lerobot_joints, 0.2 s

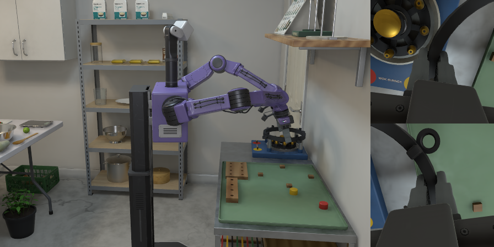R joints 108 23 70 79 70 86 -145, 625 -100 160, 26 -3 -96, -10 -99 0, 14. L joints 130 -2 22 72 -8 -56 37, 645 98 161, 25 -3 -97, -11 -99 0, 14. Torso joints 757. Base. Camera 92 -1864 705, 1 97 -25, 100 -2 0
{"right_j1.pos": 107.7, "right_j2.pos": 23.1, "right_j3.pos": 69.6, "right_j4.pos": 78.6, "right_j5.pos": 69.9, "right_j6.pos": 86.4, "right_j7.pos": -145.1, "right_grip.pos": 15, "left_j1.pos": 130.4, "left_j2.pos": -2.3, "left_j3.pos": 21.8, "left_j4.pos": 71.7, "left_j5.pos": -8.3, "left_j6.pos": -55.9, "left_j7.pos": 36.8, "left_grip.pos": 15, "t1.pos": 757.4, "forward.pos": 0.0, "left.pos": 0.0, "turn_left.pos": 0.0}

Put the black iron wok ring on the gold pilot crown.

{"right_j1.pos": 108.0, "right_j2.pos": 23.7, "right_j3.pos": 69.8, "right_j4.pos": 79.2, "right_j5.pos": 70.3, "right_j6.pos": 86.6, "right_j7.pos": -145.6, "right_grip.pos": 0, "left_j1.pos": 131.4, "left_j2.pos": -2.2, "left_j3.pos": 21.8, "left_j4.pos": 73.0, "left_j5.pos": -8.7, "left_j6.pos": -54.6, "left_j7.pos": 36.8, "left_grip.pos": 0, "t1.pos": 757.9, "forward.pos": 0.0, "left.pos": 0.0, "turn_left.pos": 6.0}
